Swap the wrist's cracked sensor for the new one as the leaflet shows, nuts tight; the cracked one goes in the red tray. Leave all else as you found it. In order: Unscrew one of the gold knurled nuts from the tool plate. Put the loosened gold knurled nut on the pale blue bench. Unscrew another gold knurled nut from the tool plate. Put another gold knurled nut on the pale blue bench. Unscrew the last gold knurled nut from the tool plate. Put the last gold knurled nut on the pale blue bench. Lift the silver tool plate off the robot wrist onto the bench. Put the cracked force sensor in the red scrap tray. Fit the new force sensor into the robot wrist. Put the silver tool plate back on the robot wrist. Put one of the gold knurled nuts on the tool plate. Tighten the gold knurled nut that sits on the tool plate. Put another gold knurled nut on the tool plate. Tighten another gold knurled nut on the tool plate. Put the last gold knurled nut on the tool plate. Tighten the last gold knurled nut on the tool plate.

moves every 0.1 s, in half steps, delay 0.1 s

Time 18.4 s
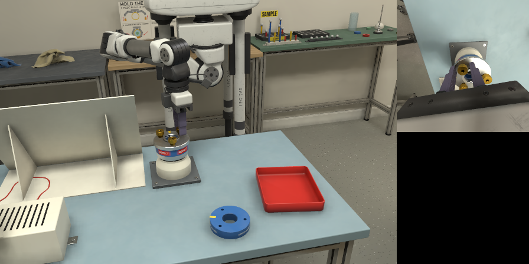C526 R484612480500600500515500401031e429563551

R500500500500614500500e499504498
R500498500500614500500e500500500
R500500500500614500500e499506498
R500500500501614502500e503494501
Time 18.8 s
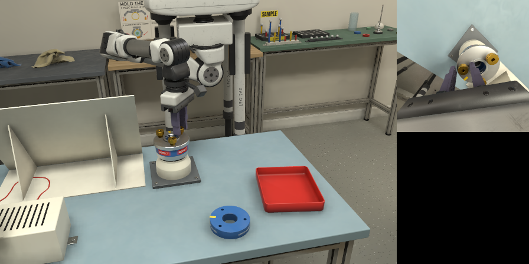C526 R484612480500600500437500423031e429563551

R500500500501614502500e500500500
R500500500500614500500e498508497
R500500500498614501500e499504498
R500500500501614502500e500498500
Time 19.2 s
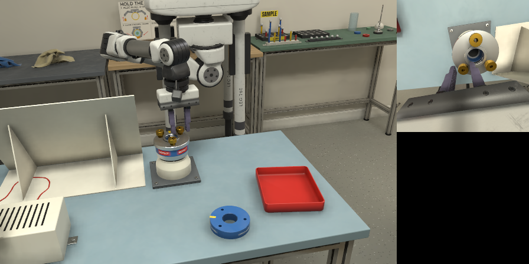C526 R484612480500600500400500495031e429563550

R500500500501616502500e503494501
R500500500500614500500e501498502
R500500500500614500500e501496502
R500500500500614500500e498506497
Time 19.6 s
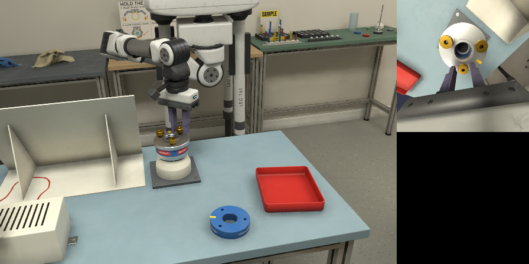C526 R484612480500600500429500570031e429563551

R500500500501608502500e502498499
R500500500501568502500
R500500500500526500500
R500500500
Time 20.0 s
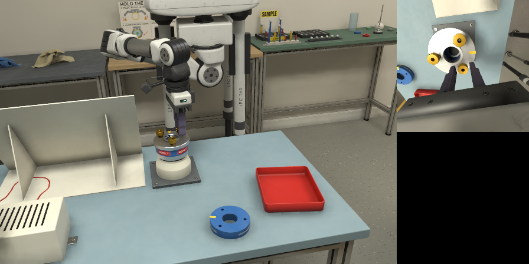C526 R484611480500600500473500596031e430562551

hold
R500500500500498500478
hold
R500500500500490500500
R500500500500454500500
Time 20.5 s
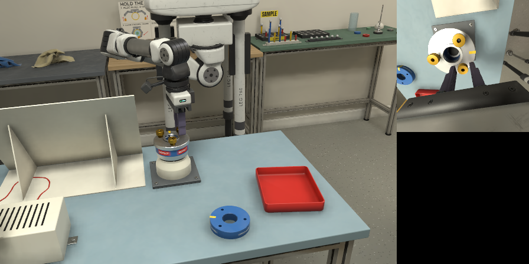C526 R484612480500600500470500595022e429562551

R500500500500414500500
R500500500500392500500
R502500499500386500500
R502500499499384498500e496522491
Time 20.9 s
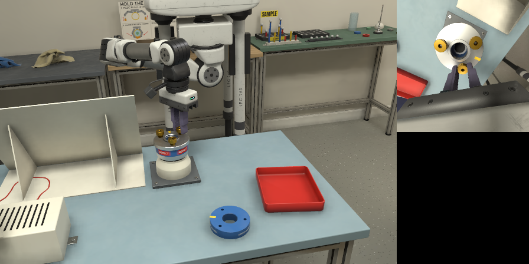C526 R484611480500600500415500553021e428570548

R502500499499384498500
R502500499499386498500e499504498
R502500499499386498500e500500500
R502500499501386497500e501494502
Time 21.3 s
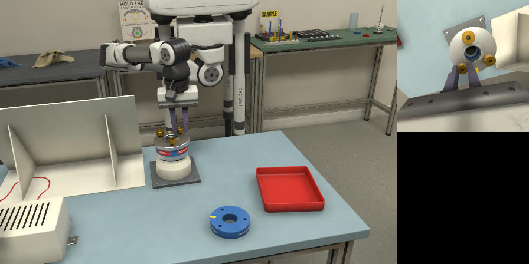C526 R483611480499600500404499473021e427571547

R503500498501386497500e500502500
R503500498501386497500e500500500
R503500498501386497500e501502497
R504500500501384497500e502496499
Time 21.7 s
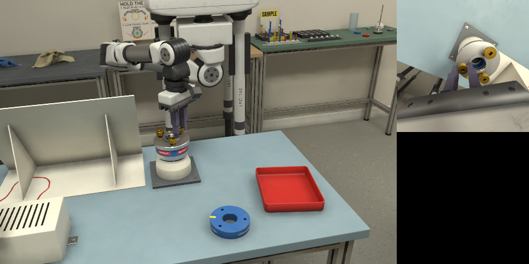C526 R483611480499600500455499411021e427571547

R504500500501384497500e500500500
R504500500501386497500e500510496
R504500500501386497500e501504497
R504500500502386499500e501502497
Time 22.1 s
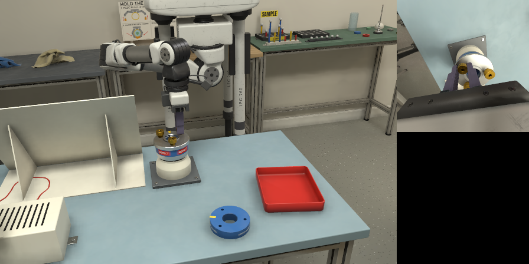C526 R483611480499600499536500407021e427572547

R503500501502386499500e502496499
R504500502502384499500e501502497
R504500502502384499500e502496499
R504500502502386499500e500508496
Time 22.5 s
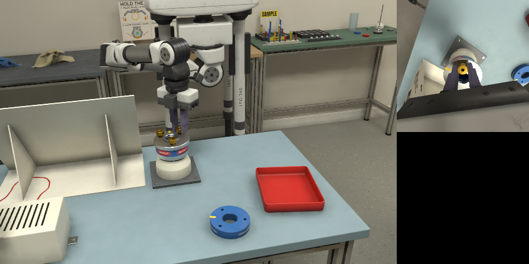C526 R483611480499600499594500465021e427572547

R504500502502386499500e502496499
R504500502502384499500e501504494
R502500503502392499510
R501500502502432499500
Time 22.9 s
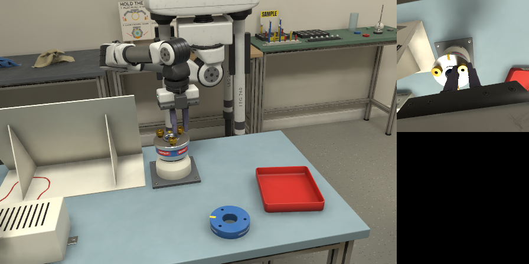C526 R484611480500600499587501550021e427574546

R501500502502484499500
R501500502502544499500
R500500500503588501500
R500500500501608502500e508454516
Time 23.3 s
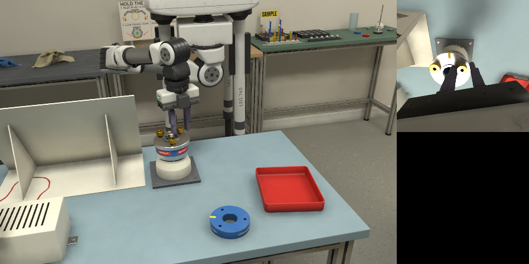C526 R484611480500600500597500524031e427572547

R500500500500614500500
R500500500500614500500
R500500500500614500500e508470512
R500500500500614500500e505482508
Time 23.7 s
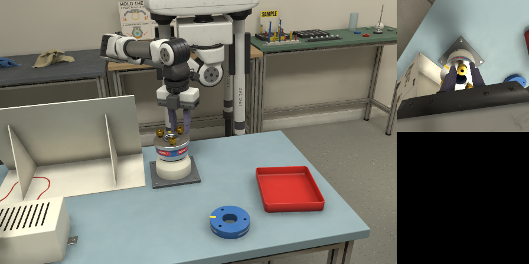C526 R484611480500600500583500445031e429563550

R500500500500614500500e500496504
R500498500500614500500e501498502
R500500500501614502500e498506497
R500500500501614502500e500498500
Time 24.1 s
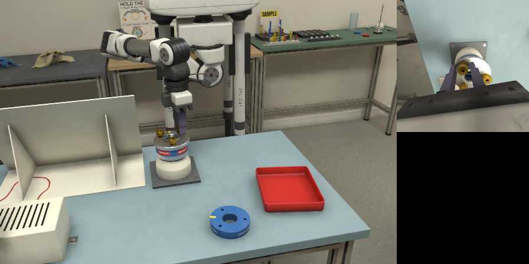C526 R484611480500600500515500401031e429563551

R500500500498614501500e499504498
R500500500498616501500e499500503
R500500500500614500500e499504498
R500500500501614502500e502496499
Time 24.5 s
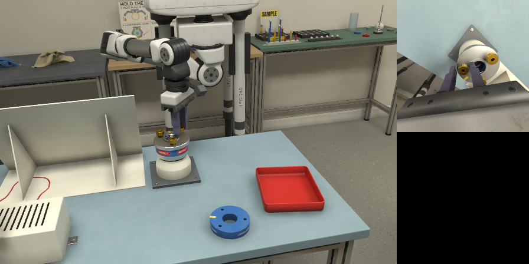C526 R484611480500600500437500423031e429563551

R500500500500614500500e500500500
R500500500500614500500e499506498
R500500500500614500500e500502500
R500500500501614502500e502498499
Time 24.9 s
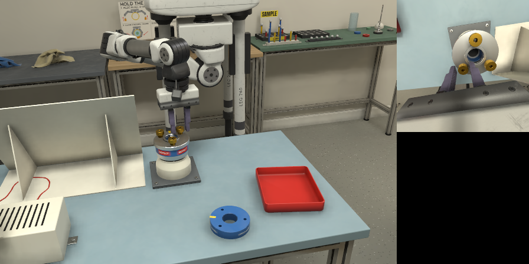C526 R484611480500600500400500495031e429563551

R500500500501614502500e501494502
R500500500500614500500e500500500
R500500500500616500500e501496502
R500500500501614502500e498506497
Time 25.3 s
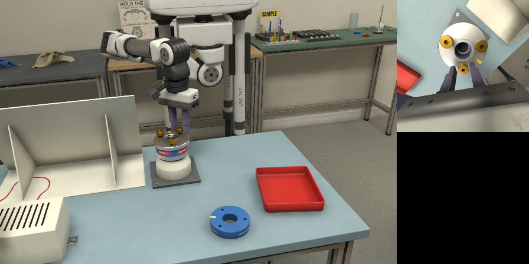C526 R484611480500600500437500578031e429563551

R500500500501606502500e502498499
R500500500500568500500
R500500500500526500500
R500500500500504500500
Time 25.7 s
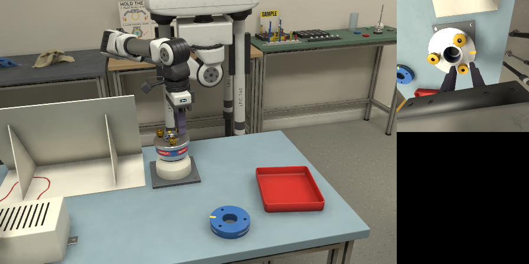C526 R484611480500600500473500596031e430562551

hold
R500500500500500500478
hold
R500500500500490500500
R500500500500452500500
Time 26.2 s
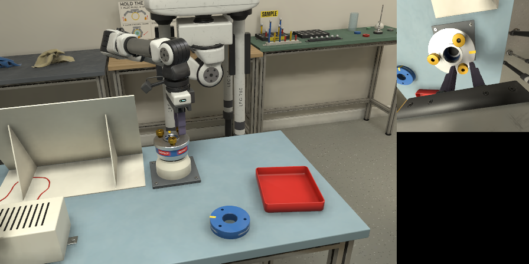C526 R484611480500600500472500596022e430562551

R500500500500412500500
R500500500500392500500
R502500499499386498500
R501500497499386498500e495522492
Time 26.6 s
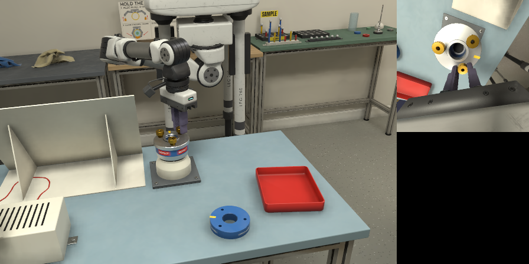C526 R484611480500600500421500562021e428570548

R501500497499386498500
R501500497499386498500e499506498
R502500499499384498500e500502500
R503500498501384497500e501496502
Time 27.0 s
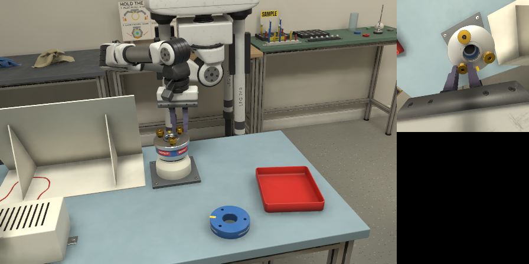C526 R483611480499600500401499483021e427571547

R503500498501384497500e500500500
R503500498501386497500e500498500
R503500498501386497500e499504498
R504500500501384497500e502498499
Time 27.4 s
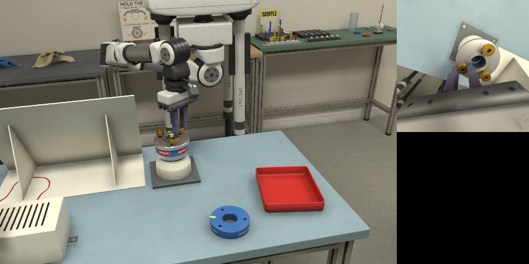C526 R483611480499600500446499416021e427571547

R504500500501384497500e500502500
R504500500501386497500e500500500
R504500500502386496500e501502497
R506500501502384496500e500508496
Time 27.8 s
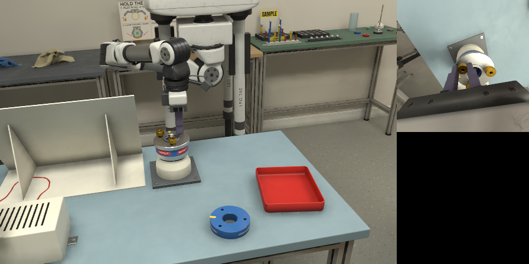C526 R483611480499600499526500403021e427571548

R506500501502384499500e501502497
R504500502502384499500e501502497
R504500502502386499500e500498500
R504500502502386499500e500498500
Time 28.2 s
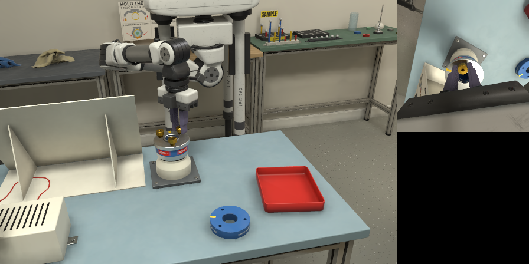C526 R483611480499600499589500455021e427572547

R504500502502384499500e501494502
R504500502502384499500
R502500503502392499500e497528488
R502500503502432499500
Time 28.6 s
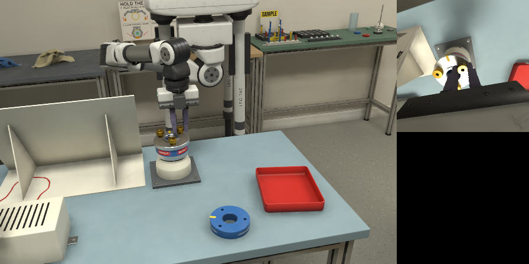C526 R484611480500600499594501535021e427574546

R501500502502474499500
hold
hold
R501500502502502499510
